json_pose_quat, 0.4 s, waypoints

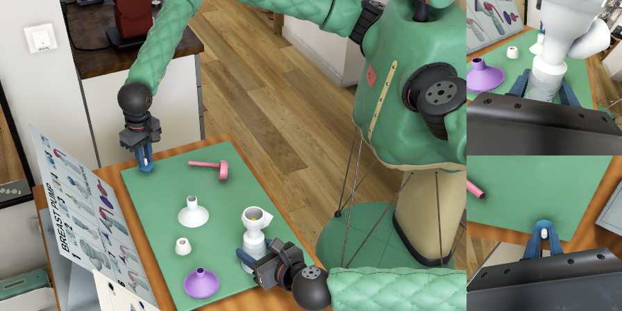R 854 37 44, 0 0 -100, 80 61 0, 18. L 646 440 64, 39 -88 -27, -91 -40 -1, 54. Camera 854 1265 1041, -16 -76 -64, -97 22 -2
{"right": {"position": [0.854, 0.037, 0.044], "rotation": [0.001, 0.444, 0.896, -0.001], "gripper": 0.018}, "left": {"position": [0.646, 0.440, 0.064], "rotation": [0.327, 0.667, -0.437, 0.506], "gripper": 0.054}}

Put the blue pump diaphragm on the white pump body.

{"right": {"position": [0.853, 0.037, 0.057], "rotation": [0.002, 0.444, 0.896, 0.000], "gripper": 0.000}, "left": {"rotation": [0.328, 0.668, -0.437, 0.506], "gripper": 0.044}}
